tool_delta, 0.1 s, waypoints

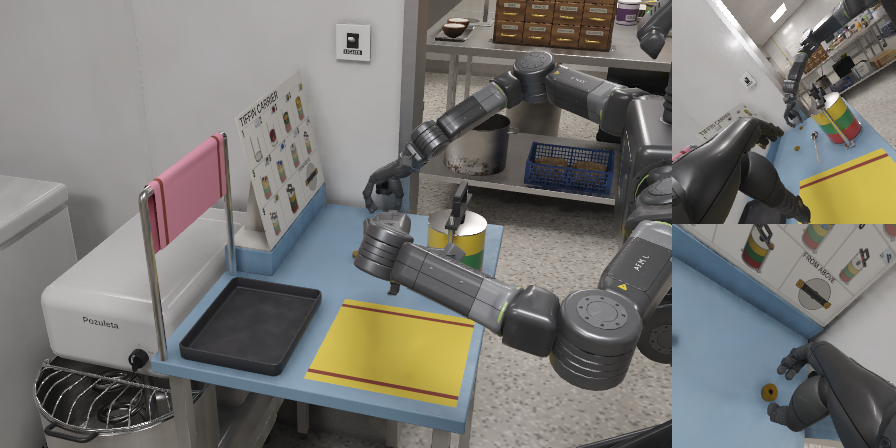R 118 775 1613, 0 100 0, -89 0 45, 41, tips 15 19 124, 24 75 125, 6 75 125, -10 40 67, -21 39 60. L 104 614 1082, 6 86 50, -10 50 -86, 96, tips 15 12 123, 21 -106 124, 4 -106 125, -13 -107 122, -28 -104 102. Base. Camera 1642, 0 45 89, 100 0 0

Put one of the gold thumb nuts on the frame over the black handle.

R501500510500500500501t500500500i500500500m500500500r500500500l500500500 L500500500 B500499500
